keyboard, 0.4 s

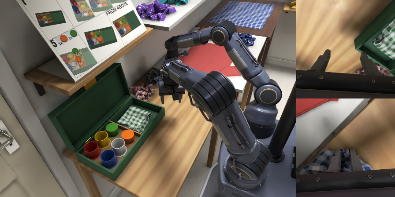R 88 789 1164, -1 100 5, 35 5 -94, 20. L 55 679 799, 0 97 26, -100 0 -1, 69. Base. Camera 802, -5 64 77, 100 8 0

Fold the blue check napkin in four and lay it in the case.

R> r1 w1 i1 x8
